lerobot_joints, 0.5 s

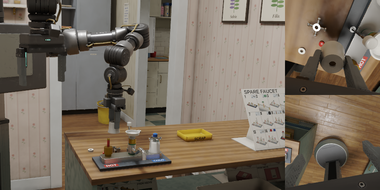R joints 130 6 -128 71 -74 47 148, 600 -157 397, 0 0 -100, 0 -100 0, 110. L joints 104 49 -117 130 -71 -4 -123, 403 318 141, 0 -1 -100, 93 -35 1, 43. Torso joints 767. Base. Camera 1433 -717 550, -64 75 -19, 76 65 4
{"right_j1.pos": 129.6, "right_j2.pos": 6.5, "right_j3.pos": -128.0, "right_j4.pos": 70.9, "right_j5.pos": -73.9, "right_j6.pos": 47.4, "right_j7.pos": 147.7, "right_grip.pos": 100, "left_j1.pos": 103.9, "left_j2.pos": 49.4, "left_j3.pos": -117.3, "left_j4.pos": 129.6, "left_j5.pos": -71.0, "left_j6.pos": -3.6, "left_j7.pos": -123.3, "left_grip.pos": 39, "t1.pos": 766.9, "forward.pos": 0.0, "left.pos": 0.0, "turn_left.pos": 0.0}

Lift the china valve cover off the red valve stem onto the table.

{"right_j1.pos": 129.6, "right_j2.pos": 6.5, "right_j3.pos": -128.1, "right_j4.pos": 70.8, "right_j5.pos": -73.9, "right_j6.pos": 47.4, "right_j7.pos": 147.6, "right_grip.pos": 100, "left_j1.pos": 99.1, "left_j2.pos": 62.9, "left_j3.pos": -122.5, "left_j4.pos": 119.7, "left_j5.pos": -66.4, "left_j6.pos": -8.3, "left_j7.pos": -143.5, "left_grip.pos": 32, "t1.pos": 766.7, "forward.pos": 0.0, "left.pos": 0.0, "turn_left.pos": 0.0}
